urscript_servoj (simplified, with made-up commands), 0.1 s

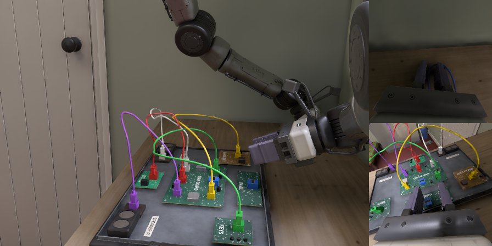R joints -30 25 -23 106 78 -78 72, 82 -100 102, -40 82 -40, 90 44 0, 36. L joints 30 5 -63 49 -104 24 -56, 504 -51 22, 31 -67 -68, -91 -42 0, 21. Torso joints 535. Base. Camera -476 -478 344, 66 70 -27, 73 -68 1
right: servoj([-0.5154, 0.4405, -0.4090, 1.8447, 1.3591, -1.3664, 1.2502])
right: rq_move(158)
left: servoj([0.5177, 0.0915, -1.1074, 0.8468, -1.8134, 0.4118, -0.9842])
left: rq_move(199)
set_torso([0.535])
set_base([0.000, 0.000, 0.0000])

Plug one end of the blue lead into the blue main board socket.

right: servoj([-0.5184, 0.4416, -0.4086, 1.8467, 1.3588, -1.3657, 1.2503])
left: servoj([0.5158, 0.0878, -1.1071, 0.8393, -1.8095, 0.4101, -0.9910])
left: rq_move(255)
